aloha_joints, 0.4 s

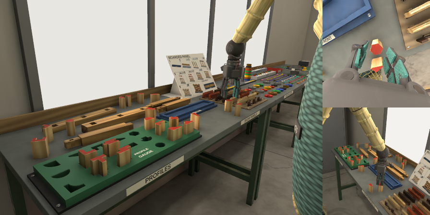R joints 170 30 -45 123 -25 -30 -148, 404 -647 88, 1 0 -100, -88 -47 -1, 50. Torso joints 549. Base. Camera 300 518 354, 37 -88 -29, -92 -39 1
[2.960, 0.520, -0.791, 2.148, -0.431, -0.524, -2.579, 0.45, 0.549, 0.000, 0.000, 0.000]

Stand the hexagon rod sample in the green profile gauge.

[2.901, 0.563, -0.783, 2.148, -0.456, -0.455, -2.569, 0.45, 0.549, 0.000, 0.000, 0.000]
